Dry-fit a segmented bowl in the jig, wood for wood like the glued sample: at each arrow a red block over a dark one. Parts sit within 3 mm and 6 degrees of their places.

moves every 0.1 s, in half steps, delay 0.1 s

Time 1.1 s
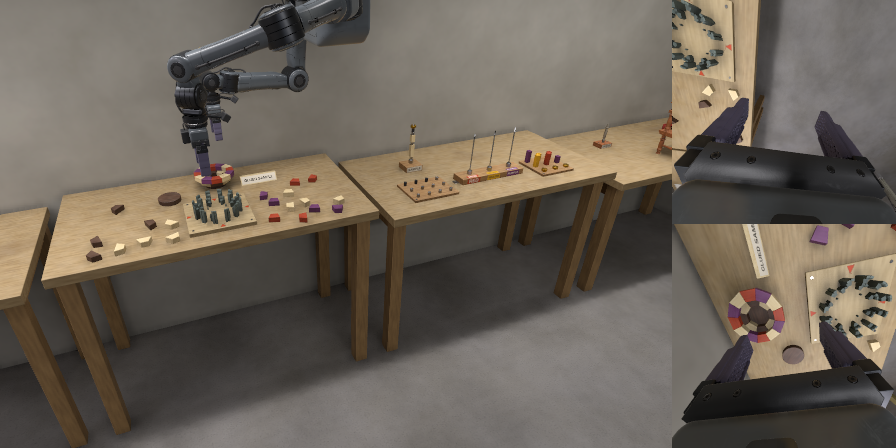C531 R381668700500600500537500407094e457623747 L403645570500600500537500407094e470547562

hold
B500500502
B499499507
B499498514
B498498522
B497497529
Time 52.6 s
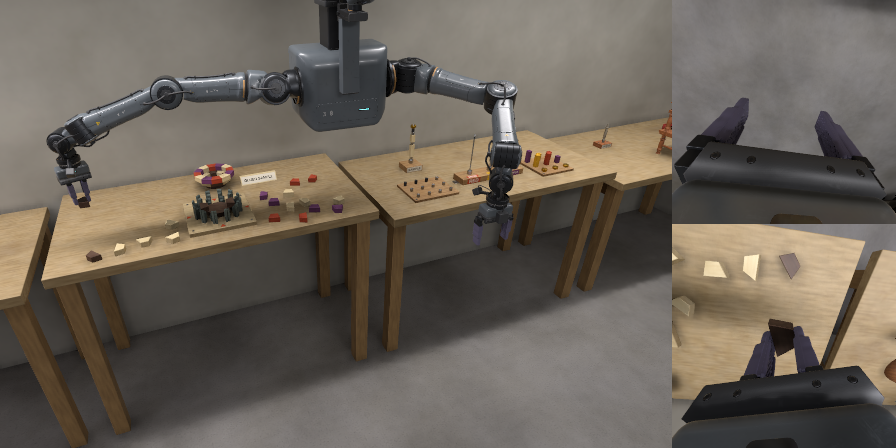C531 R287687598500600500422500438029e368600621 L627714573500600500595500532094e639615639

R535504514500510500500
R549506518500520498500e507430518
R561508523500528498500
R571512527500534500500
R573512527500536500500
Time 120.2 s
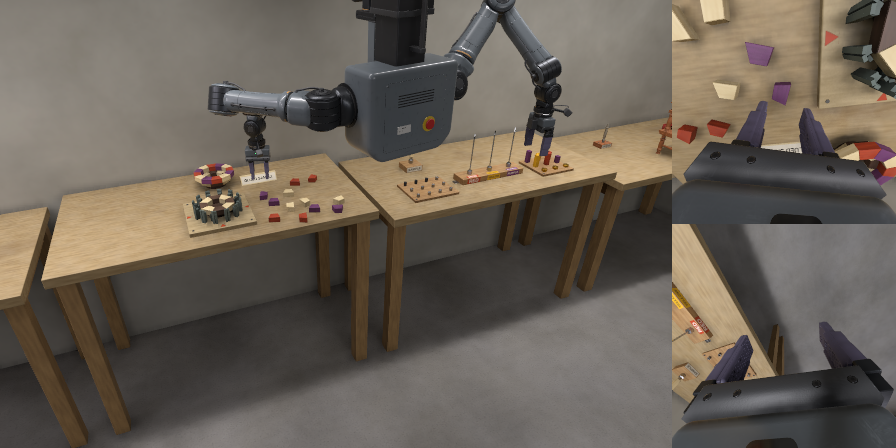C531 R687671662500600500521500402094e642549694 L423712685500600500400500495047e414609620

L504554502500504500500
L502540500
L500528500500502500500
L500516500
L500508500
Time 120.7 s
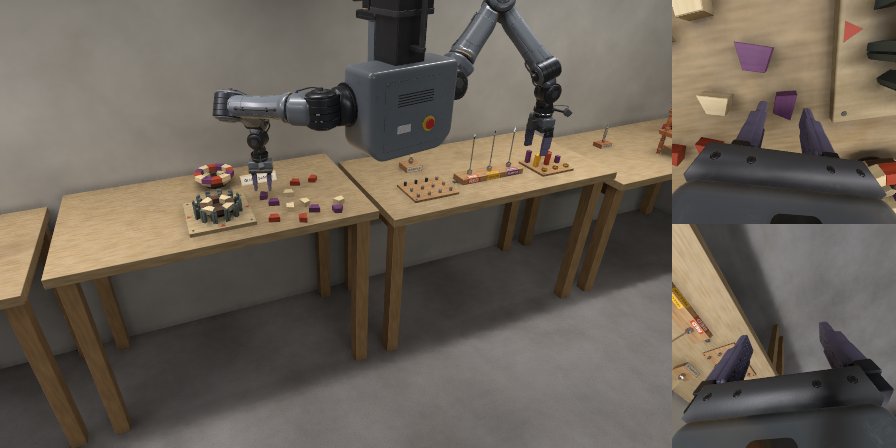C531 R687672662500600500521500402094e642549694 L424722685500600500400500497047e415614623

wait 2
L500500500
hold
L500502500
L500512498500502500500
L500522496
L500520496
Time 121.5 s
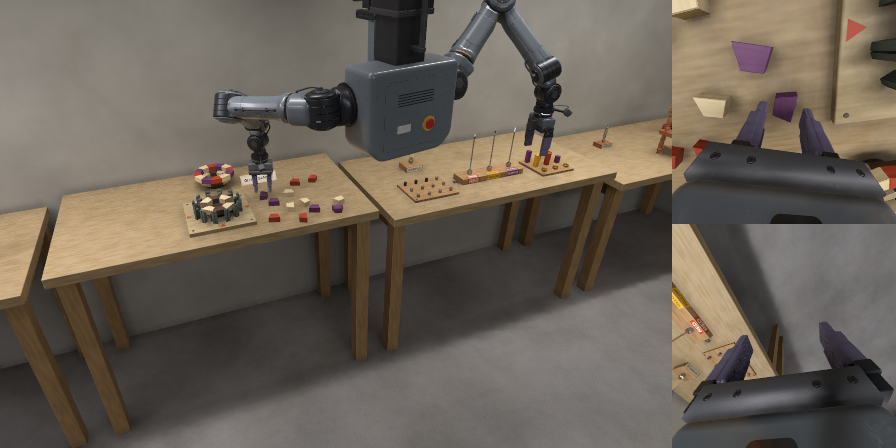C531 R687672662500600500521500402094e642549694 L424724685500600500400500498047e416616623

L500514500
L500508502
hold
hold
L500500500500500500475
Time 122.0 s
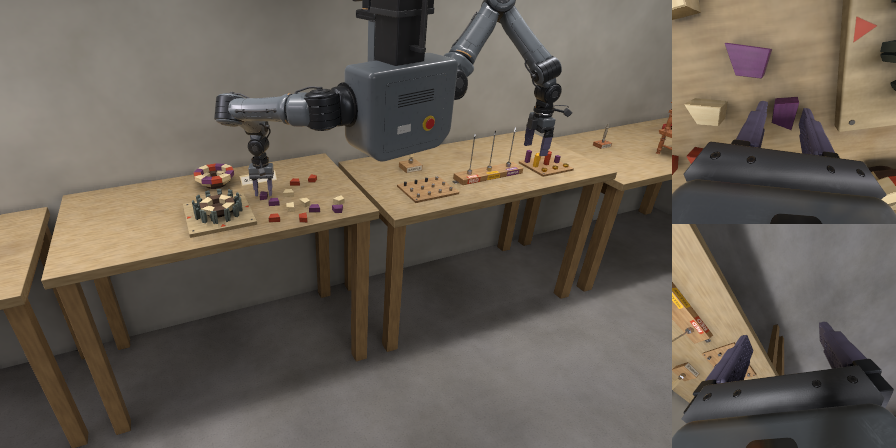C531 R687672662500600500521500402094e642549694 L424727685500600500400500498047e416617623

hold
hold
hold
hold
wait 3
L500484500500500500490
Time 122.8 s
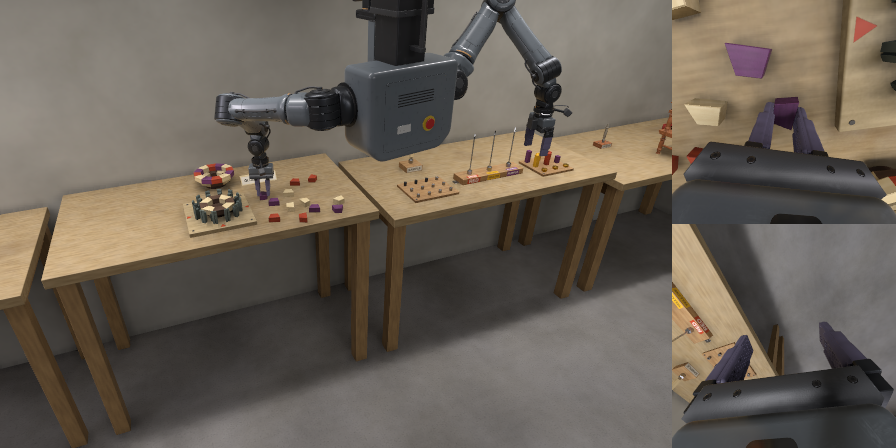C531 R687672662500600500521500402094e642549694 L424727685500600500400500498029e416617624

L498468498
L492446496500502500500
L486432491500504500500e487456477
L467422483500506500500e483448467
L447422470500506500500
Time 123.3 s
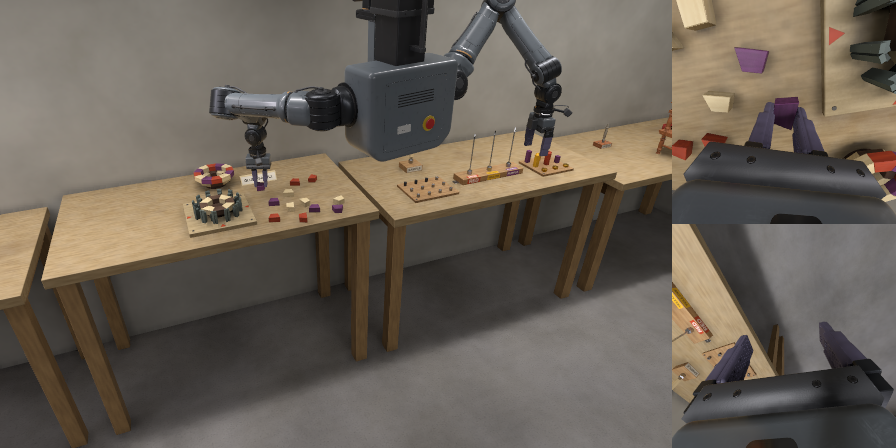C531 R687672662500600500521500402094e642549694 L420711683500600500400500501029e413608618

L430440457500506500500
L418462450498506500500
L412480446498506500500
L408492446500506500500
L406498446500506500500e492494458
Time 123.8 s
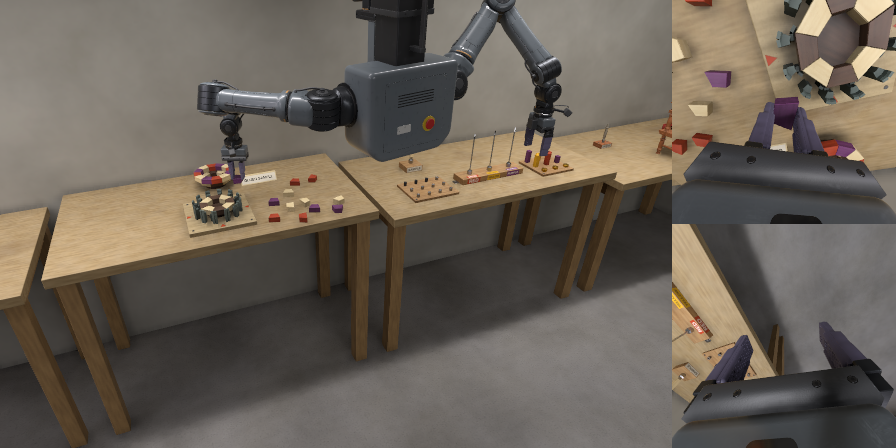C531 R687672662500600500521500402094e642549694 L400701670500600500400500506029e409603605

L408500446500506500500e495490470
L410500446500506500500
L414500450500506502500
L426504455500506502500
L441506465500506500500
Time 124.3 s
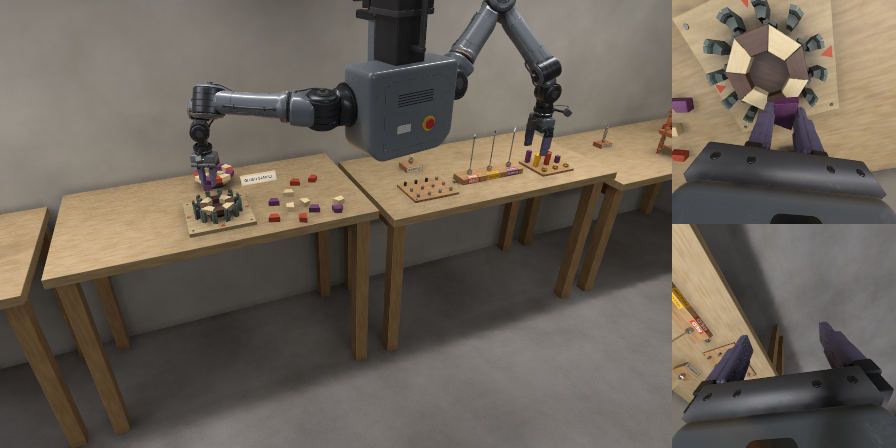C531 R687672662500600500521500402094e642549694 L374702655500600500401500513029e407603596

L459512476500504500500
L477514487500504502500
L490514494
L498510500500500500500
hold
